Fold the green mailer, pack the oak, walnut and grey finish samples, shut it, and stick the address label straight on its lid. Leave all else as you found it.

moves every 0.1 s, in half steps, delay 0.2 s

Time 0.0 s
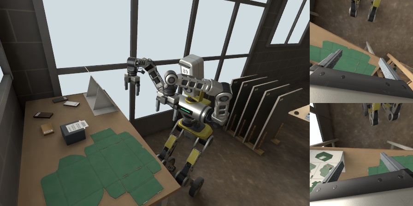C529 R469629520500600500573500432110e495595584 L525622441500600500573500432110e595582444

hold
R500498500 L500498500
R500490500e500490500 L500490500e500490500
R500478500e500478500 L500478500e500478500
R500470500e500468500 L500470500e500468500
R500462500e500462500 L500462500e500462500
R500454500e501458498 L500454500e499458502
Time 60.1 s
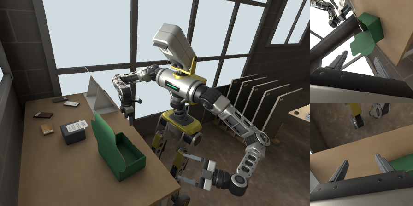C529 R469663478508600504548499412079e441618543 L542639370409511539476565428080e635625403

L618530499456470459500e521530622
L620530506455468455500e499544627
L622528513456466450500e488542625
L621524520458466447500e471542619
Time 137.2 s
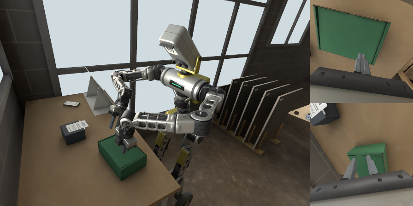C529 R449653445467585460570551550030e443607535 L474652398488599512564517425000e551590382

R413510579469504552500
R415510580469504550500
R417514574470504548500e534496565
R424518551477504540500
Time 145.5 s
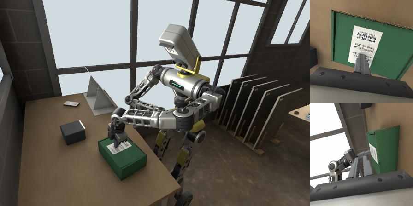C529 R480647446425507435505600505012e468649529 L462660417489599513565517426000e537595392

L502514501
R500500500 L502504501
L506492505
L515482513
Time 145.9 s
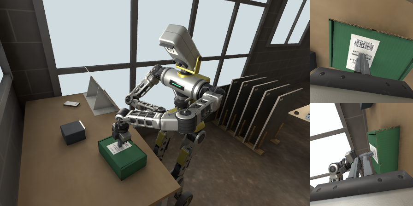C529 R481647445425507435505600505012e469649529 L465662419489599513565517426000e539596391

L532486527
L544500537
L531514526
L511518509
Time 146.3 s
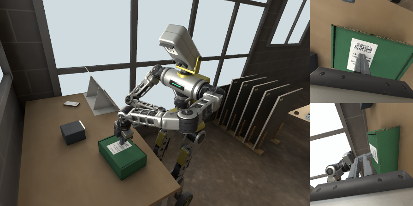C529 R481647445425507435505600505012e469649529 L469660422489599513565517426000e541594389

L502514501
L500502500
L500486500
L500474500e503478497
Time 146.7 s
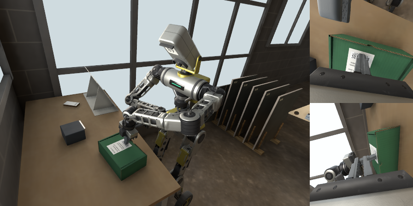C529 R481647445425507435505600505012e469649529 L473663426489599513565517426000e543595388

L497478500e500482500
hold
L500498500
hold
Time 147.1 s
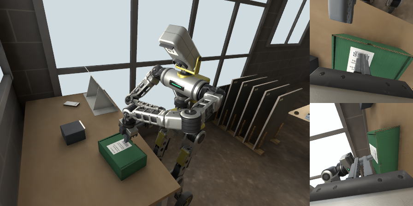C529 R481647445425507435505600505012e469650529 L473659426489599513565517426000e543592387

R500500500500500500540 L500494500500500500540
R500500500500500500540 L504464498500500500540
R500500500500500500530 L514432493500500500540
L539432475500500500520
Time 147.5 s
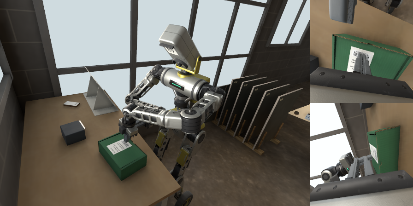C529 R481647445425507435505600505030e469649529 L473658426489599513565517426016e543592387

R500500500 L565448460
L578460450e580474457
L581462450e587476461
L584464450e591484466
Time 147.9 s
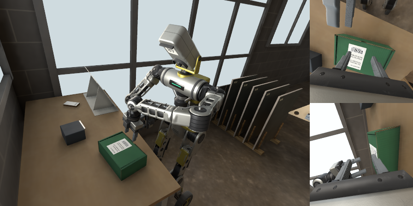C529 R481647445425507435505600505060e469649529 L481645421489599513565517426060e552586382

L581466450e590486474
L571470455
L558476465
L534486481
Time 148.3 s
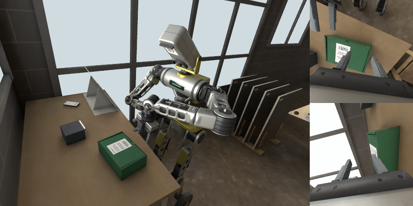C529 R481647445425507435505600505060e468649529 L499637410488598513565517426060e571582375

L511494493
hold
hold
hold
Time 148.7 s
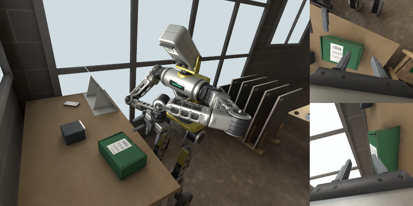C529 R481647445425507435505600505060e468649529 L507634406489598513565517426060e581581373

hold
hold
hold
hold
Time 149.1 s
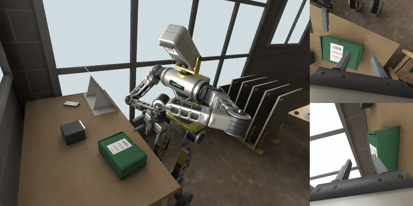C529 R481647445425507435505600505060e469649529 L507634406489599513565517426060e581581373

hold
hold
hold
hold
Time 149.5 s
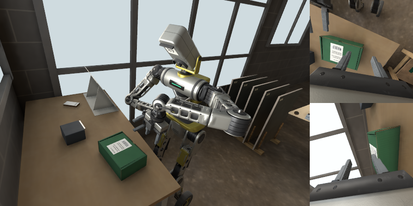C529 R481647445425507435505600505060e469649529 L507634406489599513565517426060e580581373

done
